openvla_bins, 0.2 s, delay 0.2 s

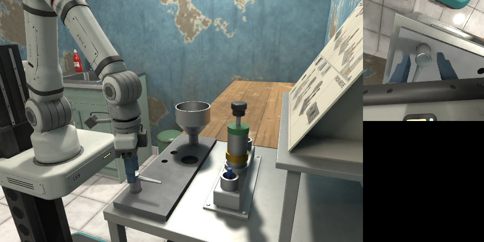R -127 133 636, 4 93 35, -4 -35 94, 48. Camera 417, -4 -94 -35

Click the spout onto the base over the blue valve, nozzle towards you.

128 132 129 128 128 128 111
